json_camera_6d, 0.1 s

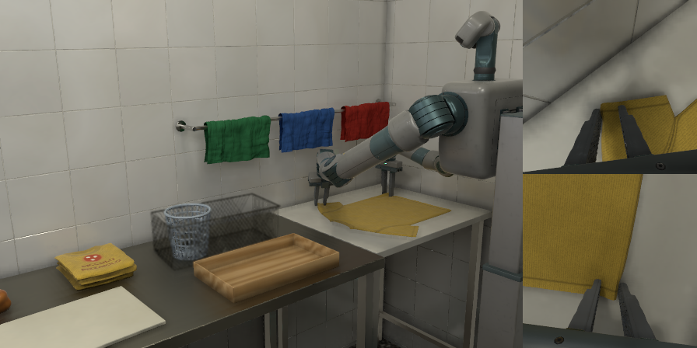R 615 93 2497, 2 97 24, -59 -18 79, 30. L 271 130 2362, -2 78 63, 100 -4 9, 30. Base. Camera 710, -2 -97 -24
{"right": {"position": [0.615, 0.093, 2.497], "rotation": [-0.807, 0.157, -0.570, -0.590, -0.178, 0.787], "gripper": 0.030}, "left": {"position": [0.271, 0.130, 2.362], "rotation": [-0.093, -0.625, 0.775, 0.995, -0.042, 0.086], "gripper": 0.030}, "base": [0.000, 0.000, 0.000]}

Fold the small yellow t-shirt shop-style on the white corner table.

{"right": {"position": [0.618, 0.097, 2.495], "rotation": [-0.807, 0.156, -0.570, -0.590, -0.178, 0.787], "gripper": 0.025}, "left": {"position": [0.275, 0.132, 2.364], "rotation": [-0.094, -0.624, 0.775, 0.995, -0.042, 0.086], "gripper": 0.026}, "base": [0.000, 0.000, 0.000]}
